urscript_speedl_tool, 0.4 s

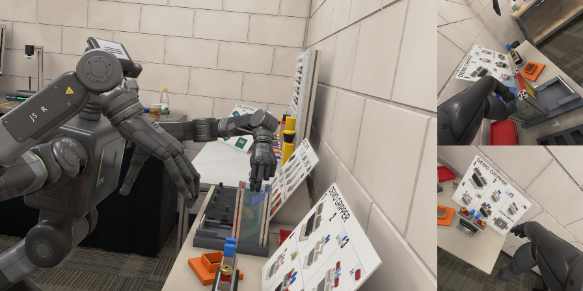R -83 228 652, 0 100 0, 99 0 -10, 96, tips 15 -12 123, 21 106 124, 4 106 125, -13 107 122, -28 104 102. L 145 354 1149, -1 99 -11, 3 11 99, 0, tips 15 -39 124, 24 -53 126, 6 -55 125, -10 -43 56, -22 -42 51. Base. Camera 524, 2 20 98, 100 -10 0

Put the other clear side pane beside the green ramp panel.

speedl(in_tool([0.000, 0.000, 0.000, 0.00, 0.00, 0.00]), a=5) # right
rq_move(0) # right
set_thumb([0.000, 0.000, 0.000]) # right
set_index([0.000, 0.000, 0.000]) # right
set_middle([0.000, 0.000, 0.000]) # right
set_ring([0.000, 0.000, 0.000]) # right
set_little([0.000, 0.000, 0.000]) # right
speedl(in_tool([0.000, 0.000, 0.000, 0.00, 0.00, 0.00]), a=5) # left
rq_move(227) # left
set_thumb([-0.002, 0.020, 0.001]) # left
set_index([0.001, -0.023, 0.002]) # left
set_middle([0.000, -0.017, 0.001]) # left
set_ring([0.000, 0.002, 0.005]) # left
set_little([-0.001, 0.002, 0.002]) # left
set_base([0.000, 0.000, 0.000])
